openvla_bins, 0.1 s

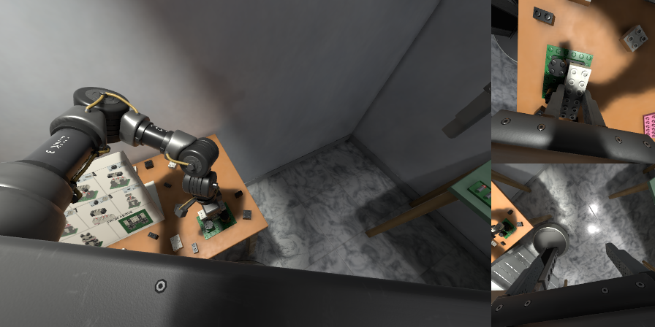R 381 -58 299, 0 55 84, 100 -6 4, 110. L -121 165 689, 0 55 83, -48 -73 48, 30. Camera 739, 0 -55 -83

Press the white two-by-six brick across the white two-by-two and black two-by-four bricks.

128 128 128 128 128 128 255 128 128 129 128 127 126 1
